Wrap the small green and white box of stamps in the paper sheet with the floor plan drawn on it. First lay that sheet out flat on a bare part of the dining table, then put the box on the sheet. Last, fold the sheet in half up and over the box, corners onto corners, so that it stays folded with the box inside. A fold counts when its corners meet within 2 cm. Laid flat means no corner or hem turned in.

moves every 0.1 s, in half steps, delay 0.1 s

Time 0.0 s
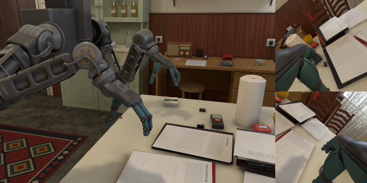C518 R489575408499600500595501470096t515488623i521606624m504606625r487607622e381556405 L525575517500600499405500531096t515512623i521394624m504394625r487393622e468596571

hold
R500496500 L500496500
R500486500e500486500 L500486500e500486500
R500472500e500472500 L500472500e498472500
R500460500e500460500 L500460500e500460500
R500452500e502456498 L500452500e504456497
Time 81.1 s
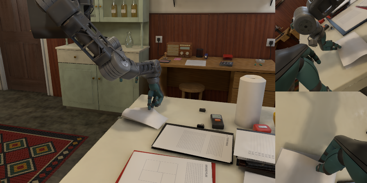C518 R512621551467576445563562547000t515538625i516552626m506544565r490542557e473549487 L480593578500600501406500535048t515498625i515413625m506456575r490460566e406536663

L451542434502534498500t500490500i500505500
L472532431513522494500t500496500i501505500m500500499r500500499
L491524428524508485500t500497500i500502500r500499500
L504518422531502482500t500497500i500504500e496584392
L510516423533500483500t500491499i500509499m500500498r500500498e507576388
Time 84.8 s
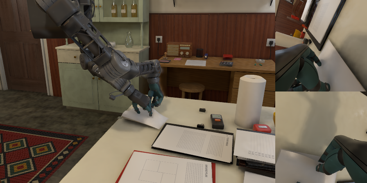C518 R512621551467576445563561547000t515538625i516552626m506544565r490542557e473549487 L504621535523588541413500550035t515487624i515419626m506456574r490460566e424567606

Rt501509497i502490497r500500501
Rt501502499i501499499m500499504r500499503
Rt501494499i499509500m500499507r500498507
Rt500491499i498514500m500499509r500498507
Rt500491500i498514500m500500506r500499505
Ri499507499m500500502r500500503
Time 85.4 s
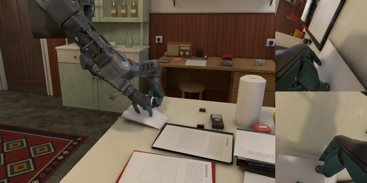C518 R512621551467576445563561547005t515532624i516561626m506543573r490540564e473549487 L504621535523588541413500550035t515487624i515418626m506456574r490460566e424567606

Rm500500501
hold
Li500499499
hold
hold
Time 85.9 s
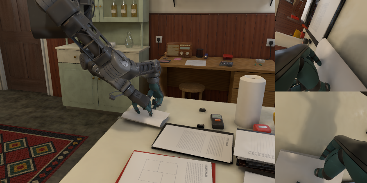C518 R512621551467577445563561547011t515528625i515565625m506543575r490540566e473549487 L504621535523588541413500550035t515488624i515418625m506456574r490460566e424567606

hold
Li500501501
hold
R500500500502498500500
R502498502508494503500 Li500501500
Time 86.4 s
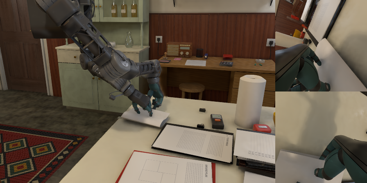C518 R512621551467577445563561548011t515528625i515565625m506543575r490540566e473549487 L504621535523588541413500550035t515488624i515418626m506456574r490460566e424567606

R505498507515490506500
R507496509523484508500
R506496511527482506500
R508496511528482502500
R508496513529484496500
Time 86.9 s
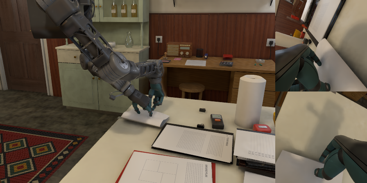C518 R514621554470585457552552568011t515528625i515565625m506543575r490540566e472550481 L504621535523588541413500550035t515488624i515419625m506456574r490460566e424567606

R508492517528486488500
R508490517527488484500
R508484517529488482500
R508470513527492484500
R507452509524496485500
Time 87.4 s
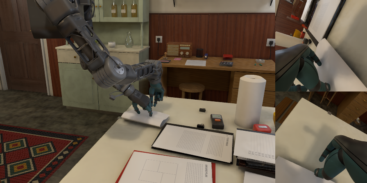C518 R516617559486597478549526583011t515528625i515565625m506543575r490540566e469553471 L504621535523588540413500550035t515488624i515419625m506456574r490460566e424567606

R510438503522500487500
R518434489520500489500
R530432472518500491500
R543434454513500492500 L500500500
R548440449511500494500
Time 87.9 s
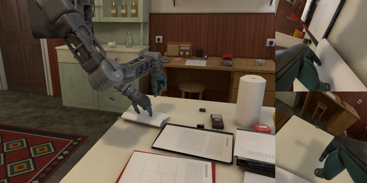C518 R523600555497600495550506586011t515528625i515565625m506543575r490540566e468551459 L504621535523588540413500550035t515488624i515419625m506456574r490460566e424567606

R541452458509500495500
R524470473507500497500
R510488487
hold
hold
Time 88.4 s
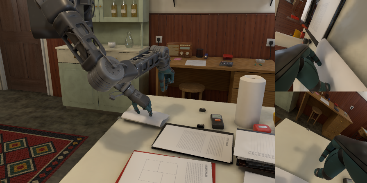C518 R530592549499600500550500586011t515528625i515565625m506543575r490540566e469548453 L504621535523588541413500550035t515488624i515419625m506456574r490460566e424567606

hold
L500498500
hold
L500496500
L500492500
L500492500
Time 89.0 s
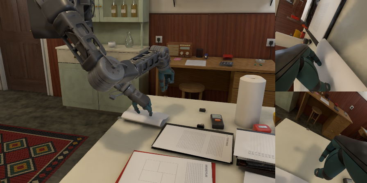C518 R529592549499600500550500586011t515528625i515565625m506543575r490540566e469548453 L504620535523588541413500550035t515488624i515419625m506456574r490460566e424567606

L500492500
L500492500
L500492500
L500492500
L500492500
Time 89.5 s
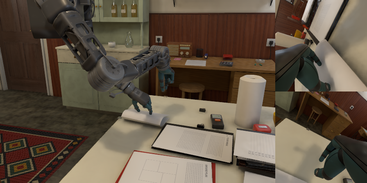C518 R529592549499600500550500586011t515528625i515565625m506543575r490540566e469548453 L504618535523588541413500550035t515488624i515419625m506456574r490460566e424567606

L500492500
L500494500
L500494500
hold
hold
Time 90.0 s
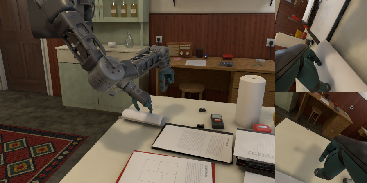C518 R529592549499600500550500586011t515528625i515565625m506543575r490540566e469548453 L504616536523588541413500550035t515488624i515419625m506456574r490460566e424567606

hold
L500498500
L500496500
L500496500
L500494500
L500494498
L500494500
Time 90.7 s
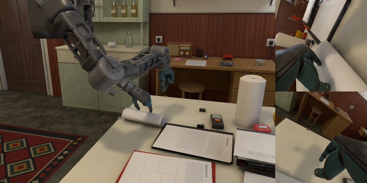C518 R529592549499600500550500586011t515528625i515565625m506543575r490540566e469548453 L504615536523588541413500550035t515488624i515419625m506456574r490460566e424567606

L500494500
L500496500
L500496500
L500496500
hold
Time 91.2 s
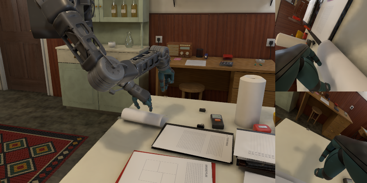C518 R529592549499600500550500586011t515528625i515565625m506543575r490540566e469548453 L504613535523588541413500550035t515488624i515419625m506456574r490460566e424567606

hold
hold
hold
hold
hold
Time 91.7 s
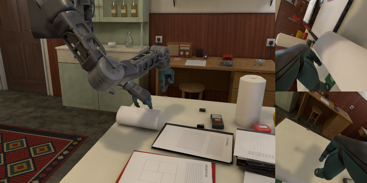C518 R529592549499600500550500586011t515528625i515565625m506543575r490540566e469548453 L504613536523588541413500550035t515488624i515419625m506456574r490460566e424567606

hold
hold
hold
R501500496t500499500i500502501
R499500478t500494500i500507501
